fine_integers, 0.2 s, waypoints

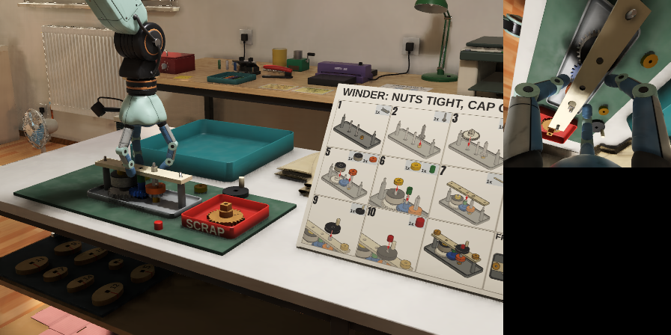R 499 -3 83, -2 2 -100, 100 -1 -2, 60, tips 0 -38 147, 33 19 147, -32 19 147. Base. Camera -369 -826 460, 80 52 -31, 54 -84 -1
49927,-302,8330,-22107,-21919,16,5987,0,-3821,14687,3270,1945,14678,-3245,1888,14657,0,0,0

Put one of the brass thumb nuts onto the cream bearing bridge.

49912,-304,10824,-20719,-23220,-91,5999,0,-3814,14693,3278,1958,14685,-3215,1871,14651,-7,-1,0
